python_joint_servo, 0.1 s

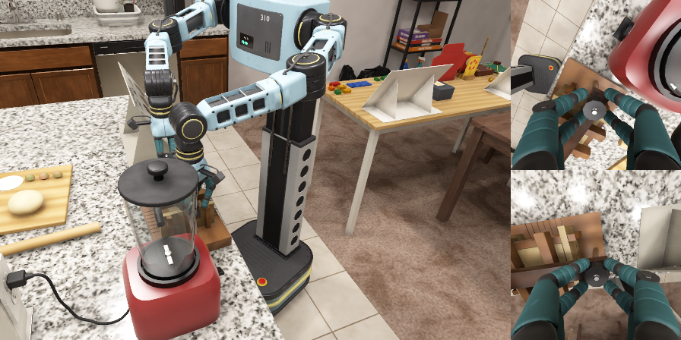R joints 79 -4 -90 51 -99 85 -6, 530 46 160, -1 0 -100, -48 -88 1, 18, tips 19 -16 131, 19 19 131, -19 19 131, -19 -19 131. L joints 83 30 -94 50 -90 80 30, 612 269 161, -1 0 -100, 99 16 -1, 21, tips 19 19 131, 19 -19 131, -19 -20 132, -19 18 131. Torso joints 894. Base. Camera 1023 826 729, -62 -55 -56, -69 73 5
right.servo_j([1.385, -0.072, -1.568, 0.897, -1.723, 1.475, -0.097])
right.gripper.move(0.018)
right.move_thumb(0.019, -0.016, 0.131)
right.move_index(0.019, 0.019, 0.131)
right.move_middle(-0.019, 0.019, 0.131)
right.move_ring(-0.019, -0.019, 0.131)
left.servo_j([1.448, 0.521, -1.643, 0.879, -1.566, 1.404, 0.521])
left.gripper.move(0.021)
left.move_thumb(0.019, 0.019, 0.131)
left.move_index(0.019, -0.019, 0.131)
left.move_middle(-0.019, -0.020, 0.132)
left.move_ring(-0.019, 0.018, 0.131)
torso.move(0.894)
base.move(0.000, 0.000, 0.000)

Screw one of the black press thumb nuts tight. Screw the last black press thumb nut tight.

right.servo_j([1.385, -0.073, -1.568, 0.894, -1.723, 1.474, -0.098])
right.gripper.move(0.013)
right.move_thumb(0.019, -0.013, 0.131)
right.move_index(0.019, 0.015, 0.131)
right.move_middle(-0.019, 0.014, 0.131)
right.move_ring(-0.019, -0.014, 0.131)
left.servo_j([1.446, 0.521, -1.640, 0.876, -1.564, 1.402, 0.561])
left.gripper.move(0.014)
left.move_thumb(0.019, 0.015, 0.131)
left.move_index(0.019, -0.014, 0.131)
left.move_middle(-0.019, -0.020, 0.131)
left.move_ring(-0.019, 0.019, 0.131)
